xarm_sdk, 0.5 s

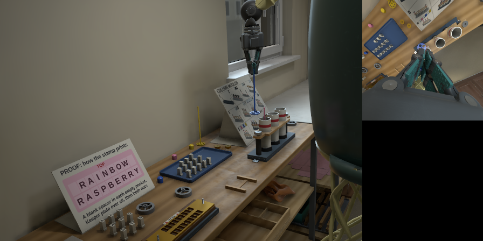R 681 -301 358, 0 0 -100, -59 -81 0, 5. Camera -252 756 558, 78 -56 -27, -60 -79 -8
arm.set_servo_cartesian([680.5, -301.0, 358.2, -180.0, 0.3, -36.2])
arm.set_gripper_position(35)

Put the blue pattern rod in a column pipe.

arm.set_servo_cartesian([665.0, -387.3, 355.5, -180.4, 0.1, -36.8])
arm.set_gripper_position(0)
